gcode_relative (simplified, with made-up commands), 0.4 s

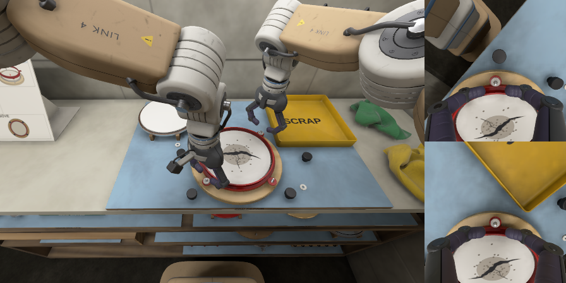R 521 -159 75, 0 0 -100, -71 -71 0, 30, tips 0 -23 130, 0 23 130. L 344 15 75, 0 0 -100, 70 71 0, 29, tips 0 23 130, 0 -23 131. Base. Head 0 49. Camera 108 0 484, 66 0 -75, 0 -100 0

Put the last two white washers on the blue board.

T1 G91 G1 X-0.1 Y-1.1 Z-20.5 A0.5 B0.2 C0.0 S21.6
T1 M100 (thumb) 0.0 1.1 0.0
T1 M100 (index) 0.0 -2.6 -0.5
T2 G91 G1 X-0.2 Y0.2 Z-20.3 A0.0 B0.0 C0.0 S22.4
T2 M100 (thumb) 0.0 1.0 0.0
T2 M100 (index) 0.0 4.0 -2.0
